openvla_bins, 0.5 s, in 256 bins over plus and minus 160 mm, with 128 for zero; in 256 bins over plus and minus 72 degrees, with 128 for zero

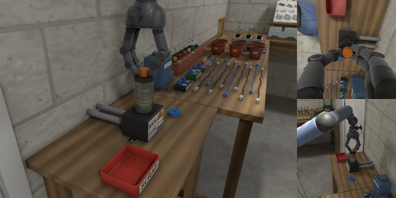R -11 -89 632, -3 90 43, -90 -21 38, 23, tips 0 -23 177, 15 22 179, -15 23 179. Camera 398, 2 -91 -42

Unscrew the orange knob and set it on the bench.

128 127 130 130 57 95 12 128 131 126 128 128 126 128 128 126
